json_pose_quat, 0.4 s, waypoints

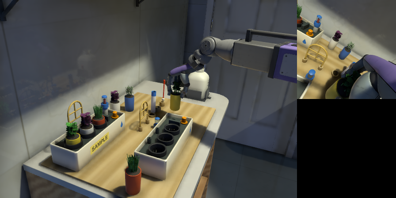R 742 -8 137, -1 9 -100, 99 12 0, 37, tips 15 19 122, 24 70 123, 7 71 123, -8 29 70, -16 30 61. Camera 230 766 519, 59 -70 -41, -75 -66 3
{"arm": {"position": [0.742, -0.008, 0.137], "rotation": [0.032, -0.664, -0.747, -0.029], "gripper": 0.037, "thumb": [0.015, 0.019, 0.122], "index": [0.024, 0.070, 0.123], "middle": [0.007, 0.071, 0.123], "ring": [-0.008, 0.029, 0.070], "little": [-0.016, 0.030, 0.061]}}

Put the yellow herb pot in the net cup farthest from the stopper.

{"arm": {"position": [0.705, 0.065, 0.177], "rotation": [0.033, -0.667, -0.744, -0.030], "gripper": 0.022, "thumb": [0.016, 0.034, 0.119], "index": [0.023, 0.063, 0.121], "middle": [0.006, 0.063, 0.121], "ring": [-0.008, 0.028, 0.065], "little": [-0.015, 0.030, 0.059]}}
